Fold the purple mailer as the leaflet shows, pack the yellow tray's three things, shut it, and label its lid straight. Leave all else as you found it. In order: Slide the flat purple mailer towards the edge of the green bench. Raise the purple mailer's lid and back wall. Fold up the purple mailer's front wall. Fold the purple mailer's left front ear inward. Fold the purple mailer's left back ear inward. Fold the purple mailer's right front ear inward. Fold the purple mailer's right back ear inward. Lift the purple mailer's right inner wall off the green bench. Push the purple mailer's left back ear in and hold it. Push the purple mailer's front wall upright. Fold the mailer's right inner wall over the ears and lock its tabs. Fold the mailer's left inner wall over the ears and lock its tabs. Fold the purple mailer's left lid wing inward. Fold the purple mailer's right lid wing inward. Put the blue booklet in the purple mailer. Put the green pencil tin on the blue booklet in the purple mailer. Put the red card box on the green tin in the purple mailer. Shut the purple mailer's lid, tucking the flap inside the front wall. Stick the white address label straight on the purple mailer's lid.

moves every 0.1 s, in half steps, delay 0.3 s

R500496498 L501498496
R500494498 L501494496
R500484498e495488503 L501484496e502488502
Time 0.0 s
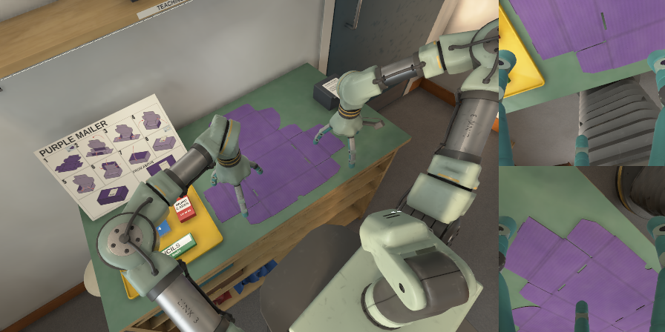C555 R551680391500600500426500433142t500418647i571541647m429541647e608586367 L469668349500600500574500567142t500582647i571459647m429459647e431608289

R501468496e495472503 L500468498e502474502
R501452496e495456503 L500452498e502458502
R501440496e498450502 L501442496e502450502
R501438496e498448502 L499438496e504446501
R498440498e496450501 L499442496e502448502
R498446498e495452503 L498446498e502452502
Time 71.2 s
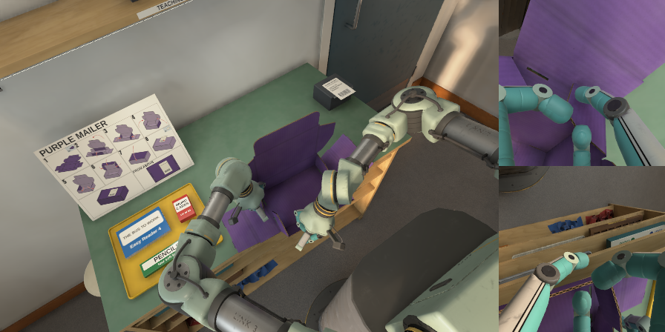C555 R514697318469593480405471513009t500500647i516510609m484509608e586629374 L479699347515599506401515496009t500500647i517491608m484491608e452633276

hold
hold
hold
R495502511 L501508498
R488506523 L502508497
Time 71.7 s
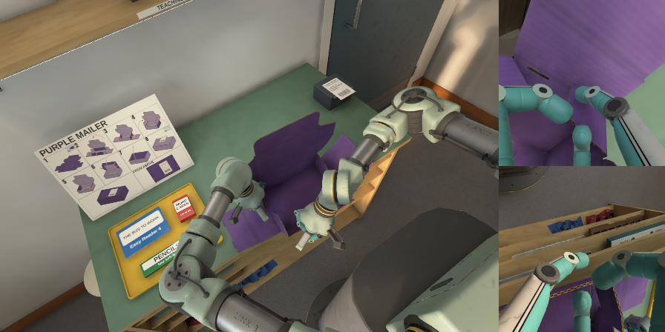C555 R514697319468593480405471513009t500500647i516510609m484509608e586629374 L479699347515599506401515496009t500500647i517491608m484491608e452633276

R484506530
R486502529
R488492526501498503500
R490484524502494504500
R488480526501492506500 Lm498500503
R488482526502490508500
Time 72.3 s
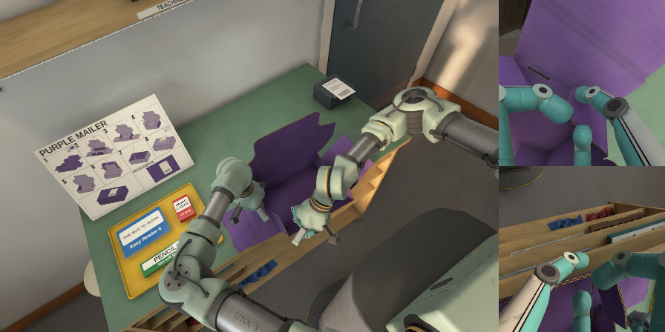C555 R512698323468593479405471513009t500500647i516510609m484509608e586630374 L479699347515599506401515496009t500500647i517491608m483491609e452633276

R489486529502490508500
R490488527502490508500 L501508498494498501500
R488490526500490507500 L503506495486492500500
R491494522500490507500 L506502494475484498500m499501502
R494496517 L510500492467476496500
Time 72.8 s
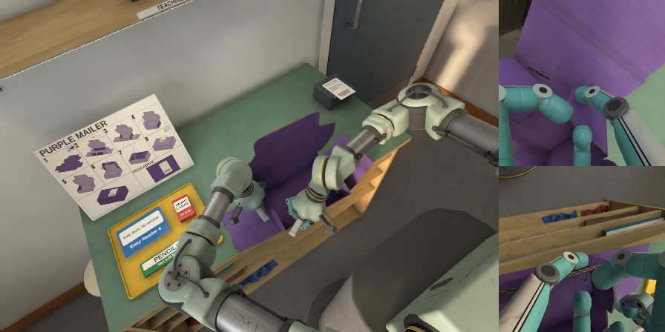C555 R509695329466591479406466507009t500500647i516510609m484509608e589628376 L479699347515599506401515496009t500500647i517491608m483491609e452633276

R497498512501496503500 L513500494467466496500
Rt500502499 L517502492475456494500
R498498503 L519506493485446498500
L519508493494446498500
L518512495501452503500
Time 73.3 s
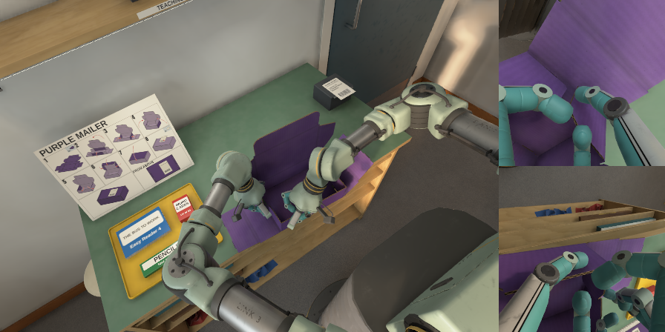C555 R507694333463590477407462501010t500499647i516510609m484509608e591628376 L480698346518598494403516481009t500500647i517491608m483491609e454630282

L512514496507468507500m499501502
L507516497514482511500
L501518498514492511500
R505496496 L501518498512496510500m500501502
R525484475
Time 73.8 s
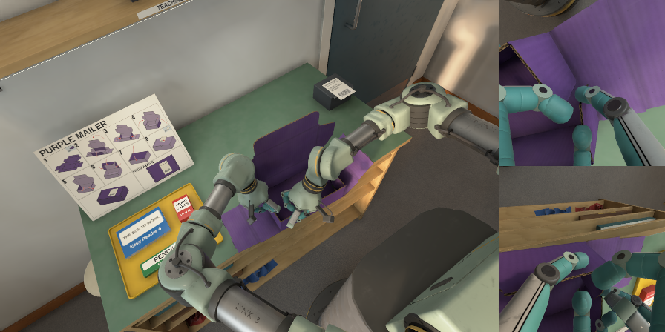C555 R506694334463590477407462501009t500500647i516510609m484509608e591628376 L484698346520598499416517448009t500500647i516491608m483491608e453629279

R553472453 L500514500501498503500
R596460445501498506500t500499500 Lt500500499i501500501m501501501
R635458458501498513500 Lm501501500
R660468501501496522500
R669482543499494528500 Li501500502
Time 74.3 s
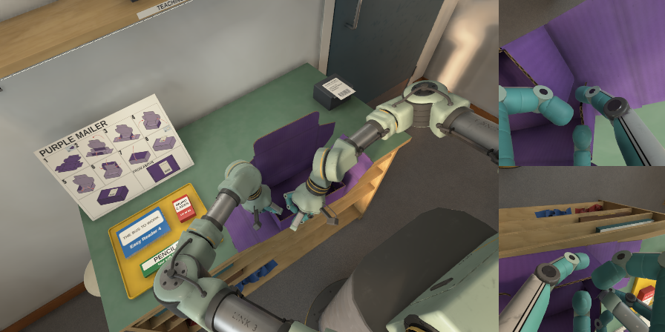C555 R510692330463590477407462501010t500501646i516510609m484509608e592627377 L484699346514599510417517447009t500500647i516491607m483490609e451630275

R670492571500494533500 Lt500499500
R669496578500492533500
R652496570501494532500 L501512498m501501500
R630496560502494527500 Lt500498500
R612496554502496523500 Li501500502
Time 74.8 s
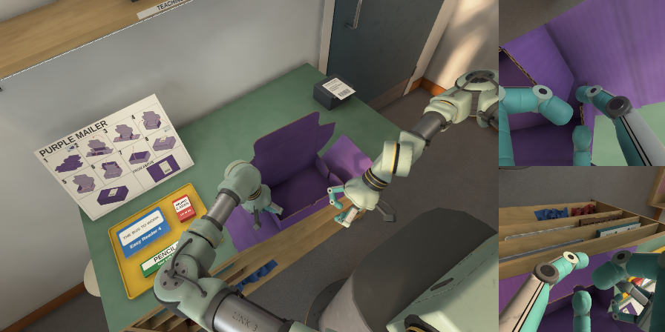C555 R542686332449583476415447498009t500500646i516510609m484509608e631628382 L484699346514599510417517446010t500501647i516490607m483490609e451630275

R603498551502496520500 Lt500498499m502501500
R597498549502496520500 Li502501503
R594498545502496520500
R593496544502496520500
R593496544502496520500 Lm501501501
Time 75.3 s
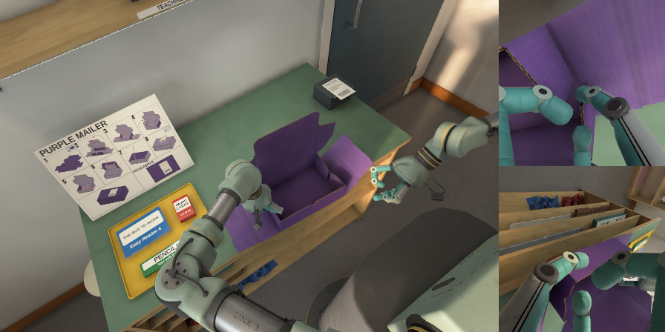C555 R569685344435572475427432494009t500500646i516510609m484509608e677621365 L484699346514599509417517446009t500500647i516490608m483491608e451630276

R591496543502494520500
R567494533502496515500
hold
Lt500498499
hold
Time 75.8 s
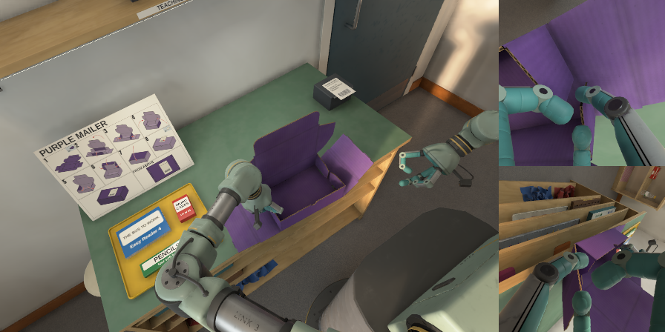C555 R591685355426562473438422493009t500500646i516510609m484509608e694614349 L484699346514599509417517446009t500500647i516491608m484491608e451630276

hold
R498498499
Li503500502
Rt500497502i501500502m499501502 Lm500500501
Rt500474507i511506518m489506518
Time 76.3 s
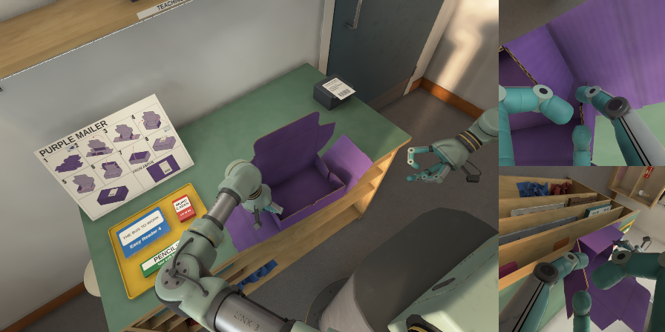C555 R597684358423558473442419491009t500500646i516510609m484509608e696613347 L484699346514599509417517446008t500500647i516491608m484491608e451630276

Rt500434504i539522533m461523533
Rt500411488i567539522m433539522 Lt500498499
Rt500421474i567538501m433539501
Ri543525487m457525487
Rt500481485i518510488m482510488
Rt500494495
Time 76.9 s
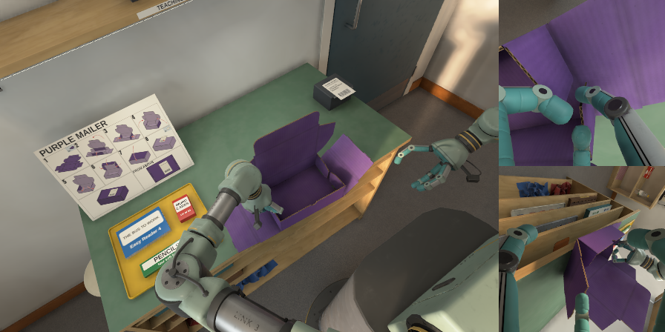C555 R597684358423558473442419491137t500422647i566538643m434538643e696613347 L484699346514599509417517446009t500500647i516491608m484491608e451630276

Li503501503
R497498501502498501500t500508507i494496505m507496505
R494496510501496503500t500512510i488493509m511493509
R488494523502494504500m511494508
R481492538501492506500t500513509i491495507m509495507
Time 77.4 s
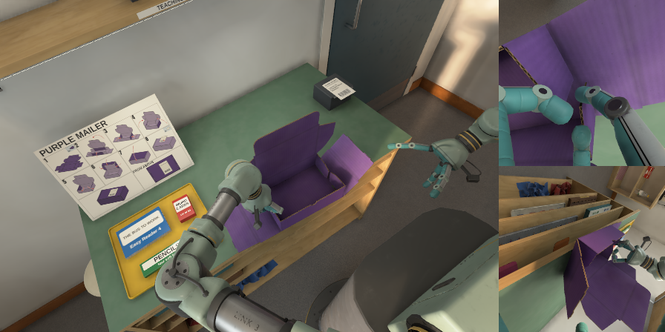C555 R597684358423558473442419491142t500391627i594554630m406554630e696613347 L484699346514599509417517446009t500500647i516491608m484490608e451630276

R477492547503490507500t500512508i491495507m510495507 Lm499501502
R475492551503490507500t500511507i488494508m511493508
R477492552503490507500t500509505i488493506m511493506e469528530
R477492552503490507500t500508503i488493504m511494504
R477492552503490507500t500507502i491495502m510495502
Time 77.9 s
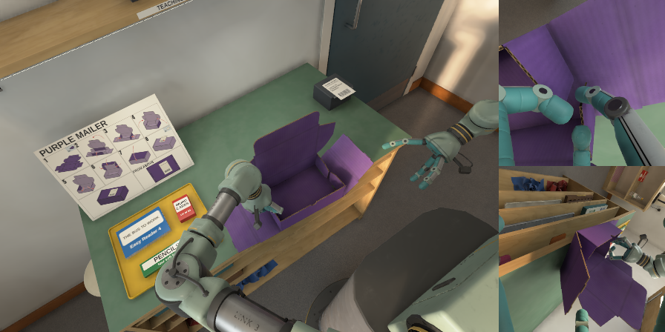C555 R594683365423555469446417487142t500411642i579546641m422545642e692615351 L484699346514599509417517446009t500500647i516491608m484491608e451630276

R474492552503488507500t500505501i488493501m511494501
R473492551503490507500t500505500i489494500m510494500 Li503500503
R471496550501490506500t500506500i490494500m509495500 L498514499
R468500546501492506500t500510500i490494500m509495500e456534529 L498516499
R464506541501494506500t500510500i490494500m509494500e451546528
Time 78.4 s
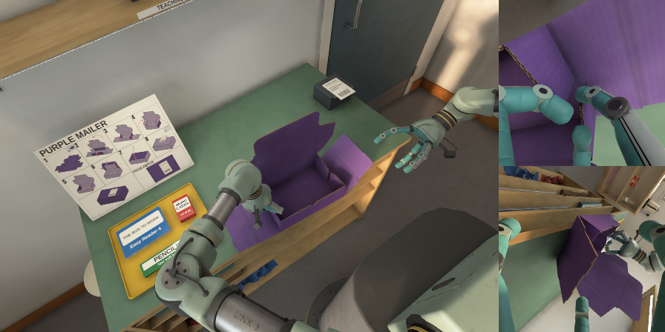C555 R589682377423552464452414481130t500423647i561535647m439536647e685620358 L484699346514599509417517446009t500500647i516491608m484491608e451630276

R460512537501496506500t500509500i490494500m509494500e452550524 L498518496
R458520533500498504500t500508500i490494500m509494500 L498520496
R456522529498500503500t500509500i496498500m510495500
R455526523498500503500t500509500i496498500m504498500
R455528519500500504500t500510500i496498500m504498500e451544514
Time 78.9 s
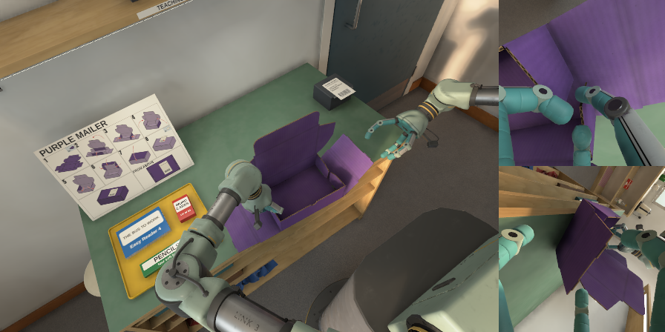C555 R582683387422548460457412478098t500436647i546526647m452527647e676628364 L484699346514599510417517446009t500500647i516491608m484491608e451631276

R457534508498500506500t500509500m503498500e456552506
R455528496496502507500t500504500i499500500m501500500e463556498
R443510478495502508500t500505499i489494498m511493498e468556494 L499520497i503501504
R431490466495500511500t500501500i499499500m501499500e473552490
R426478460494500513500t500507499i493496499m507496499e471552489
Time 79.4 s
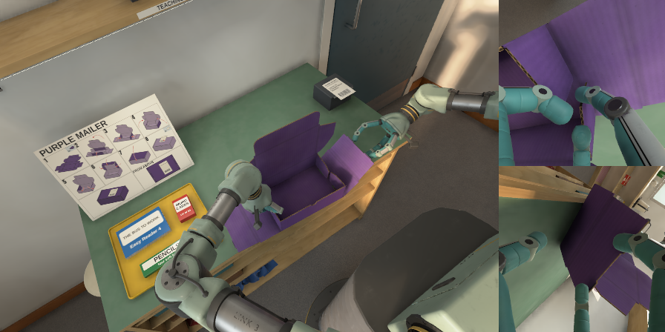C555 R572690391421545458461410479078t500451647i540523647m460523647e665638368 L484699346514599510417517446009t500500647i516490608m484491608e451631275

R427476461493500515500t500502500i504502501m496503500e467552489
R434478466493500512500m496503500e468550487
R442480468494500510500m494504500e470542488
R452484475495500508500 Li504501503
R459486479m497502501
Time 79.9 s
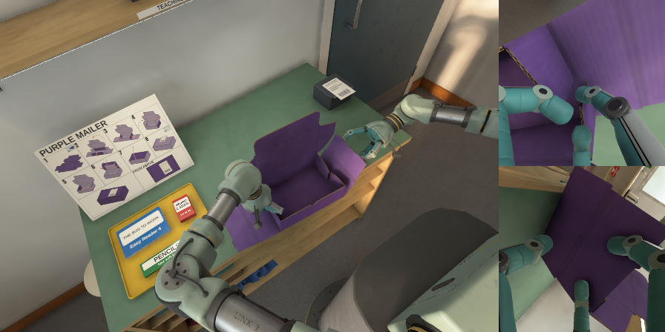C555 R557687384417535456469406484068t500456646i535521646m465520646e659649366 L484699346514599510417517446008t500500647i516491608m484491608e451631276

R464488482502500497500
R465488480507500488500m498502501
R465490480511500479500
R465494480515500472500
R467498481519500467500
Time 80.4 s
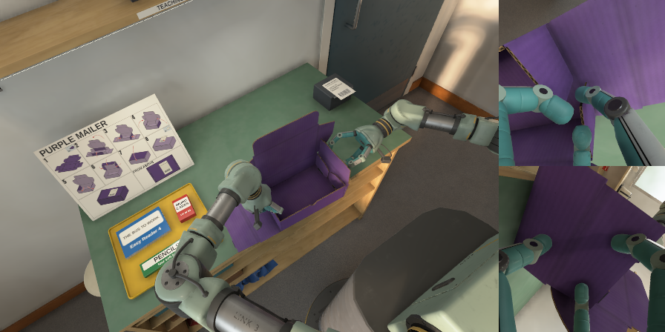C555 R548685380416531456473405486073t500455647i538522647m460522647e654655364 L484699346514599510417517446008t500500647i516491608m484491608e451631276

R468502483522500462500
R470508484523500456500m500501500 Li504500504
R470512484524500451500i501501500m500502500
R474514486525500449500
R475516487526500448500m501501500
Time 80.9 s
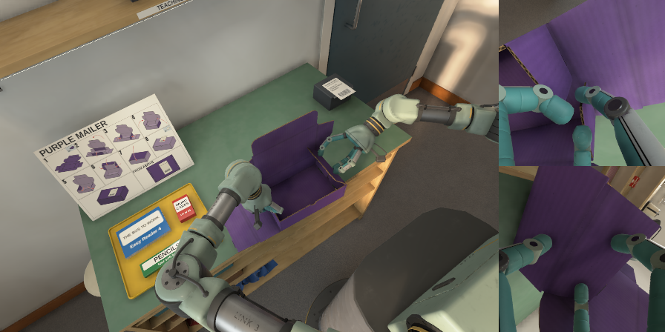C555 R542685376424552461454415476074t500455647i538522647m460522647e650648370 L484699346514599510417517446008t500500647i516491608m484491608e451631276

R479518489527500449500 Lt500498500i503500504
R480522490529500447500m501500500 L498520496
R483524489530500445500i501501500m501499500
R485526490528500444500i501501500 Lt500499499
R485526493528500444500
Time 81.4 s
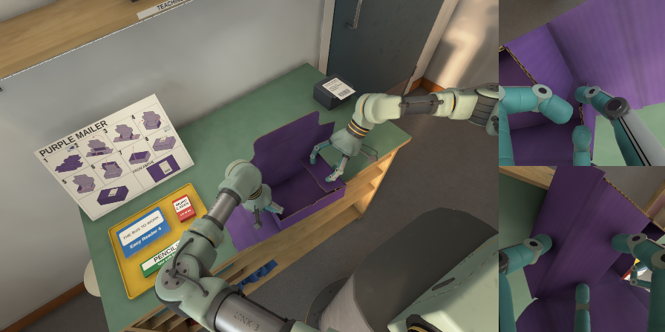C555 R537689374453585475425447461074t500455647i539522646m460524647e636636379 L484699346514599510417517446009t500499647i516491608m484490608e451631276

R489524495525500452500m500499500 Li503501503m499501502
R495514497516500470500
Rm500499500 Lt500499500i502501503
Rm500499500
Lt500500499m499502502
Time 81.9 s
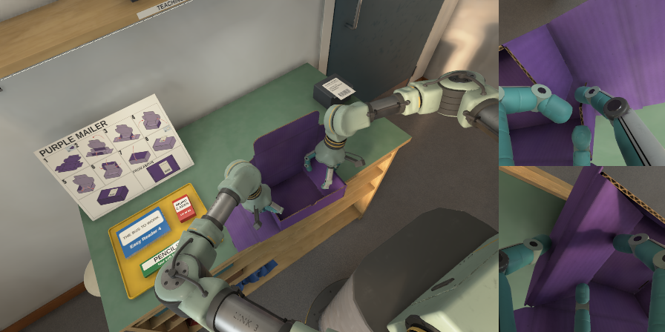C555 R535694372486599493412484454074t500455647i539523646m461523646e612626382 L484699346514598510417517446010t500499647i517490609m484490608e451631276

Ri500499501m500498500 Lt500500499
Li502502502
R500500500501500498500i500498501
Li501502502
Ri500498500m501498500
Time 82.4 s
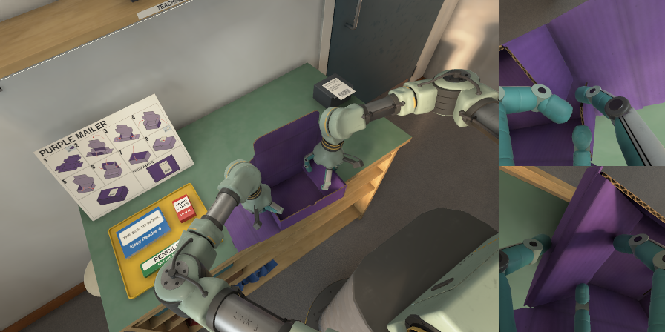C555 R535695372492600496412491454075t500455647i539524647m461523647e609625382 L484699346515598510417517446009t500500646i517490609m484491608e451631276

Rt500502500i499497500m502498500 Lm500501502
R502504501t500510500i491494500m509495500 L498514496i501501503
R501510498t500512500i490493499m511494500 L498504496t500498500i501500503
R503514499t500499500i489493499m511494500 L499500497
R503516499501500498500i489493500m511494500 L501498498i501500502
R507520500503500495500i490493500m511493500 L501498498
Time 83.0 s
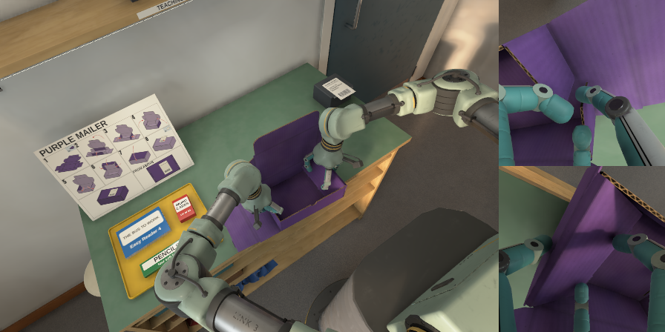C555 R535695372492600496412491454071t500457647i538522647m462521647e608625382 L484699346514598510417517446009t500500646i516491608m484491609e451630276

R511524502505500492500i489493500m511493500
R515528502504500490500i489493500m511493500 L501498498
R516528505503500492500i488493499m512493499 L501496498i500499500m500501500
R517526506503500495500t500504500i496497498m504497498 Lm500501499
R516520505503500495500t500521495i481488487m519488487 L502494501
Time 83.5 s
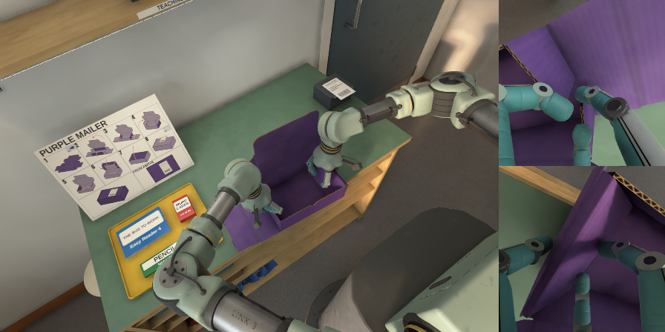C555 R536699373495600498411495454048t500456647i523514647m478514647e608627381 L484698346514599509417516446009t500500647i517491610m484491610e451630276

R514512504t500534488i470482474m530481474 L503490499t500501500i500500499m500500499
Rt500535484i466480469m534479468 L503486499m500500499
R504500500i473483475m528483474 L501482498i500500498m500499499
Rt500527487i473485477m528485475 L501478498
Rt500521490i472488478m529487476 L501482498
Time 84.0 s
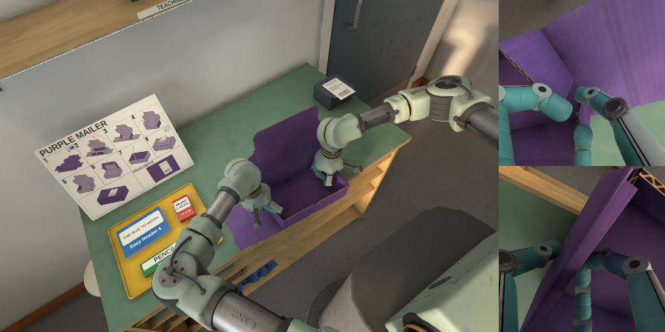C555 R539704375500600500411500454014t500469645i506504640m495504641e607629381 L484698346513599508417516446010t500499647i517490610m483492609e451629276

Ri472488477 L501488498
Rt500522488i471487475m530487473
Rt500524487i470487474m531486472
Ri470487473
Rm532486471
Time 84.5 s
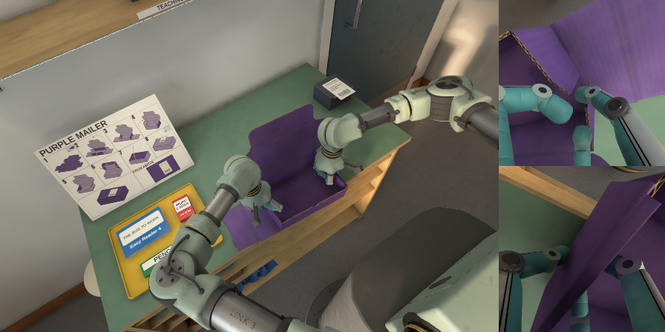C555 R539705375500600500411500454005t500478643i504499640m495498641e608629381 L484695346513599509417516446009t500500647i517491608m483491608e450627276

Ri469486472 L503498495
R501498498500498500500t500525486 L505498492500496500500
R501498498500494500500m532486470 L509498486500494500500
R502500501501490498500 L511498483500490500500
R502500501501488498500i469486471m533486469 L513498480502490501500
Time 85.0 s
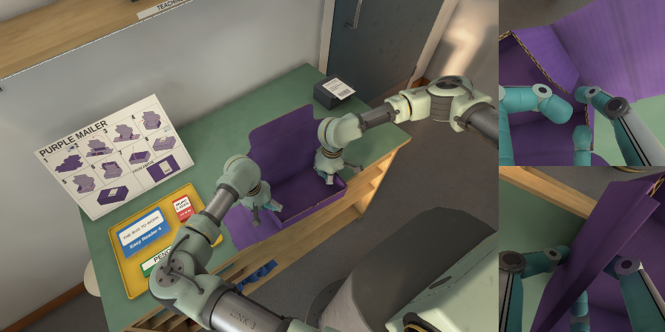C555 R539704375500600500411500454005t500478643i504498641m495498642e608629381 L484694346513599509417516446009t500500647i517491608m483491608e450627276

R502500501501488498500 L513496480500490500500
R502500501500490500500 L513496482500490500500
R503500499500492500500 L511496486500492500500
L508498491500494500500
hold
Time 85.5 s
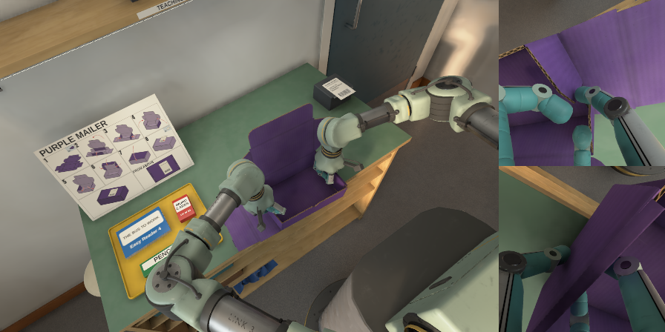C555 R539704375500600500414500448005t500478643i504499641m495498642e608629381 L486695343512599510421516441009t500500647i517491608m483491608e449627273

R501500498
hold
hold
L506470499502500501500
R503500499498500499500 L516446501507500500500
R503500499495500497500 L555432511526502500500
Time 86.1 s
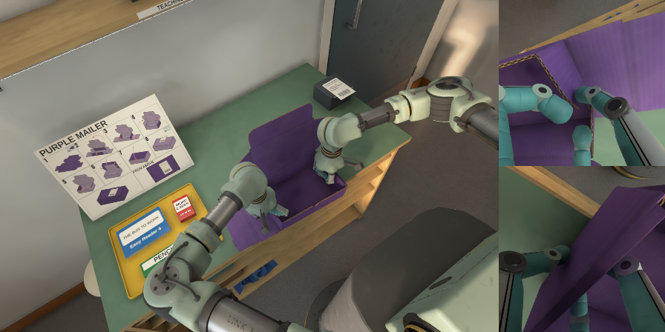C555 R539704375500600499416500445005t500478643i504499641m495498642e608629381 L487694341512599510423516438009t500500647i517491608m483491608e449627272

R500500500493500496500 L598442521546504498500
R500502500493498496500 L628452529560504498500
R500502500493498496500 L639460531563504497500
R503502499493500496500 L641472535563504497500
R503502499493500496500 L643488536561504496500
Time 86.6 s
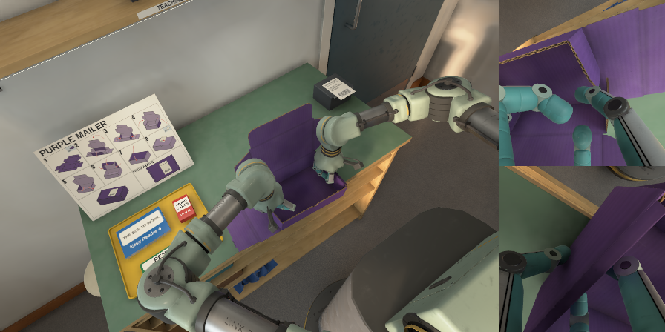C555 R539704375501600497416499445005t500478643i504499641m495498642e607629381 L495685343512597523423524441009t500500647i517491608m483491608e448624272

L641504539560504495500
L639516542557504496500
L628534552546502498500
L609548559536502499500
L568546545
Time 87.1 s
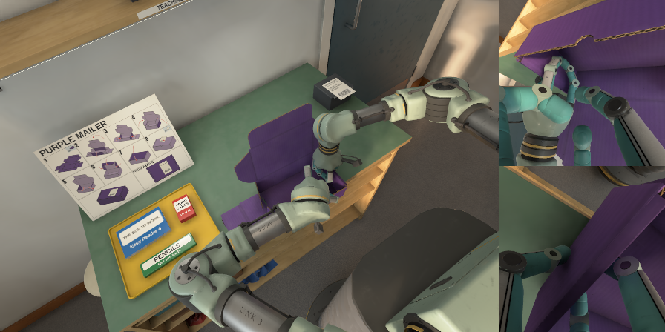C555 R539704375504600492416499445005t500479643i504499641m495498642e606629380 L526680352516575564422549461009t500500647i517491608m483491608e457641279

L528534523
L500520504
L494516498502500501500e494500494
L494518498
L494520498t500503502
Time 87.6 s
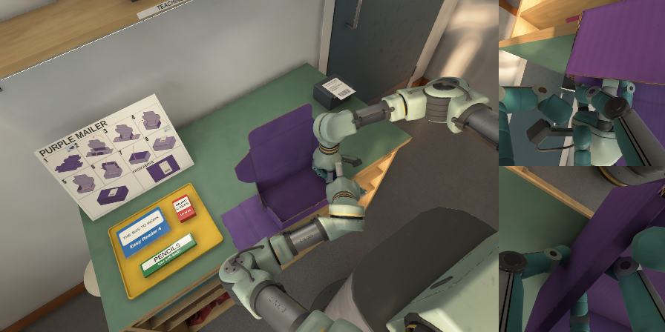C555 R539704375504600492416499445004t500479643i504499641m495498642e605629380 L547687363518558580423558475009t500500647i517491608m483491608e474661284

Ri469485470 L495522497t500506503
L497524498
L498522496t500508505
Lt500511507
Lt500513509
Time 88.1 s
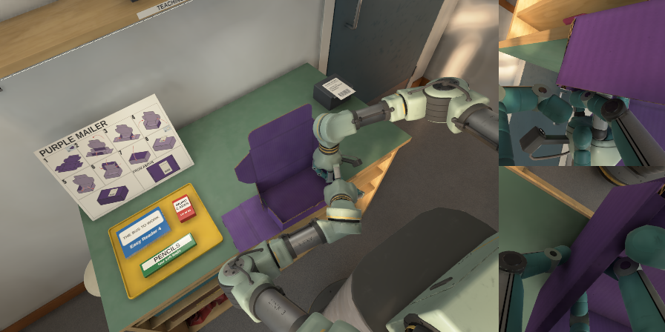C555 R539704375504600492416499445004t500479643i504499642m495498642e606629380 L545690363517556581422558476014t500492642i517491608m483491608e474662283

Lt500518510
Lt500520511
L502510497
Rm534485468 L503486492t500520511
Rt500525486 L497460486493502500500t500519511
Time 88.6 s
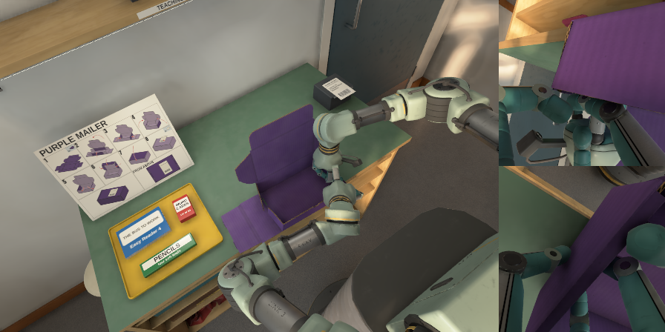C555 R539704375504600492416499445004t500479643i504499642m495498642e605629380 L545691363518556581423559476017t500489640i517491608m483491608e474662282

L465450473476516497500t500521510
L426452463458532492500t500509504
R501502498 L405464457450540490500t500494497e378318476
L403478455452538486500t500489495e399326465
L406490458455534486500t500491496e429358463
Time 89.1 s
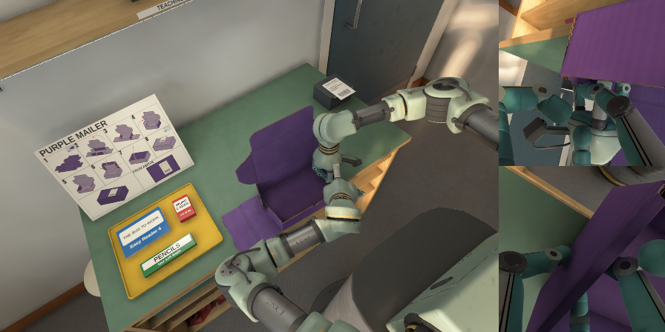C555 R539704375504600492416499445004t500479643i504499642m495498643e605629380 L544687361520560578422558476015t500509651i517491608m483491608e471658283

L401508459458532488500e449402456
L396522458460530489500t500498499e467450458
L420542462470524491500e483502463
L459558467483514494500e496532476
L495554473493504496500e504534490
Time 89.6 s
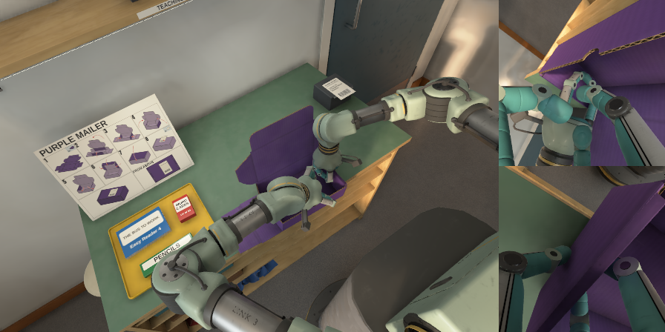C555 R539704375504600492416499445004t500479643i504499642m495498643e605629380 L524684351543579543420556477010t500501647i517491608m483491608e450626276

L511532479498496499500e502518494
L517510480500492500500e499506494
L520498479499490502500e499504494
L521498478499490502500e499504494
L520496479500490500500e499502494
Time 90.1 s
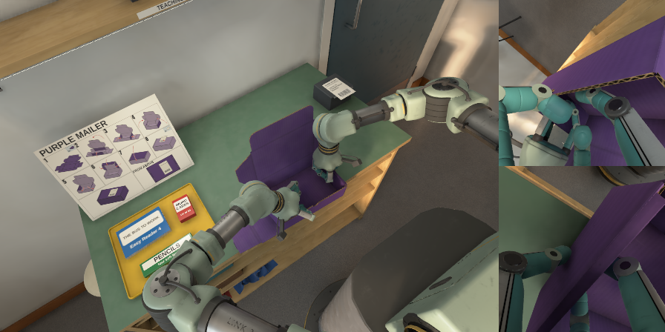C555 R539705375504600492416499445004t500479643i504499642m495498643e606629380 L514695343551582528421557477010t500500647i517491608m483491608e448628270

L515498484500492500500
hold
Ri468485469 L506498494
hold
hold
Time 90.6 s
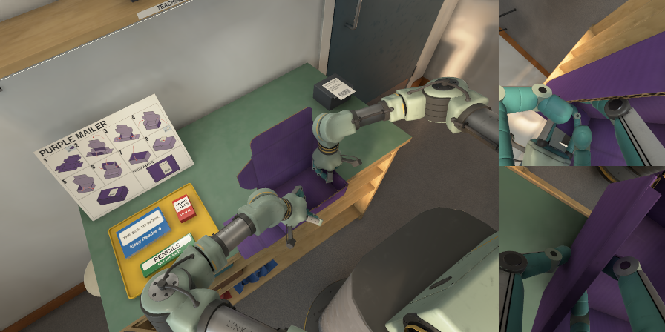C555 R539704375504600492416499445004t500479643i504499642m495499643e605629380 L518695340548582531423557471009t500500646i517491608m483491608e447628268

hold
R501498498500500500500
Lt500500501
hold
hold
hold
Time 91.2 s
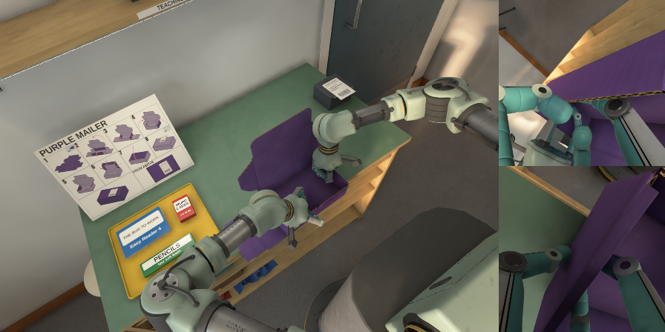C555 R539704375504600492417499445004t500479643i504499642m495499643e605629380 L518695339548582532423557470009t500500646i517491608m483491608e447628268

hold
Ri469485469m532485467 Lt500501500
Ri470485469
Rt500520489i476487476m526487475 L501496498
Rt500508497i492495493m509494493 L499482502
Rt500499500i504500500m496500500 L493464503
Rt500498500i506501500m494501500 L485442502499496497500
Rt500497500i506501501m493501501 L473432497498490492500
Rt500497500i506502501m493502501 L456440484495482482500
R501494498t500488502i518512503m482511503 L441460465491474473500
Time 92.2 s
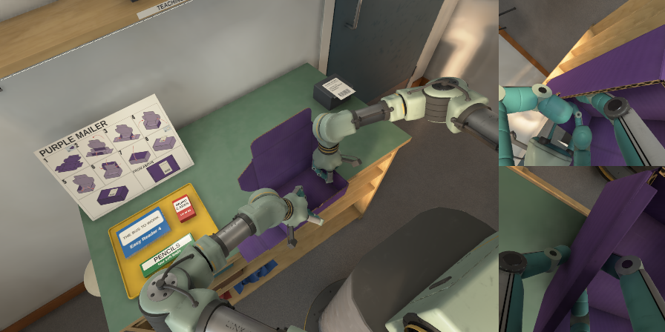C555 R539704375504600492417499445007t500478644i506499642m494499643e605629380 L518693340548582532423556470010t500500647i517491608m483491608e447627268

R502484497503500502500t500488502i517513503m479515503 L430474454491470466500
R502468497508500503500t500492502i513511503m486512502 L428480450490468463500
R502446497511500505500t500499501m495506501 L429482448490468463500
R499426497513498506500t500503501i502503501 L433486446489466465500
R498414496t500505500i500502500m501501500 L436494441489466465500
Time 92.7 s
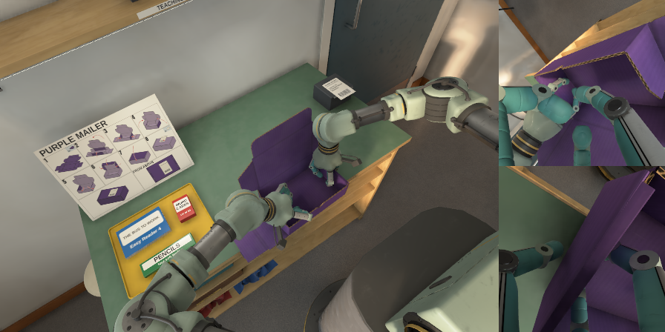C555 R539704375504600492417499445038t500467645i522509645m477509646e605629380 L508682335555576535437565457010t500500647i517491608m483491608e442622254

R496412495505500503500m501500500 L440504434489468465500
R492420490498510506500t500503500m501500500 L448516429491470466500
R486434484493518512500m501500500 L455526425490470468500
R484454480488528516500 L461532423491472469500
R483472478486534519500i499500500m501500500 L464534423491472469500
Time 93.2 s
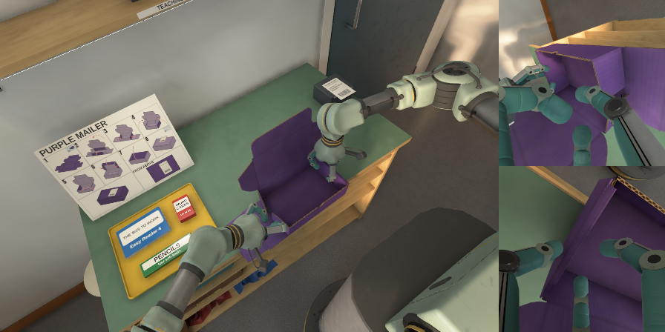C555 R538689375500600500417500444047t500469646i527515646m472515646e607618383 L492680323564563545470574440010t500500647i517491608m483491608e440624230

R482486479486534519500m501500500 L466532429492474471500
R484492480486532519500 L469528433491476473500
R486492482487530518500 L473524441493480477500e516508456
R488492481487530518500 L479520454495484482500e519520458
R487494480488528516500 L486516463495486485500e522530462
